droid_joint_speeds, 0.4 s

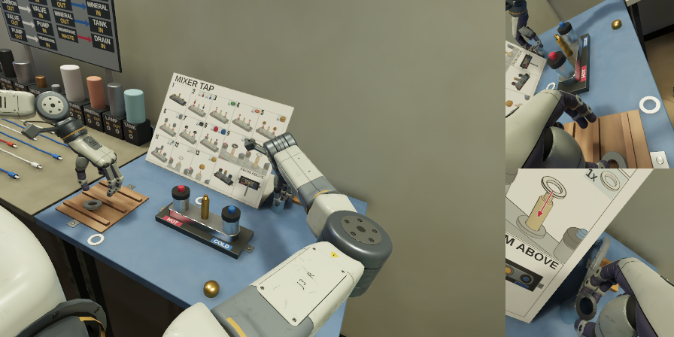R joints 82 24 -85 67 56 -72 56, 720 -148 47, -10 -1 -99, 98 -17 -10, 26, tips 15 27 124, 24 69 125, 7 66 125, -10 43 56, -22 42 51. L joints 105 74 -113 110 122 -56 -44, 444 272 77, -13 -4 -99, -35 94 1, 52, tips 15 -13 124, 24 -80 126, 7 -80 126, -10 -40 66, -21 -39 60. Torso joints 640. Base. Camera 38 -308 576, 79 31 -53, 43 -89 12

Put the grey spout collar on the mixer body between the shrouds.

[0.00, 0.00, 0.00, 0.00, 0.00, 0.00, 0.00, 0.89, 0.000, 0.000, 0.000, 0.000, 0.000, 0.000, 0.000, 0.000, 0.000, 0.000, 0.000, 0.000, 0.000, 0.000, 0.000, -0.11, -0.14, -0.06, -0.38, 0.37, -0.36, -0.78, 0.46, 0.000, 0.000, 0.000, 0.000, 0.000, 0.000, 0.000, 0.000, 0.000, 0.000, 0.000, 0.000, 0.000, 0.000, 0.000, 0.002, 0.000, 0.000, 0.000]
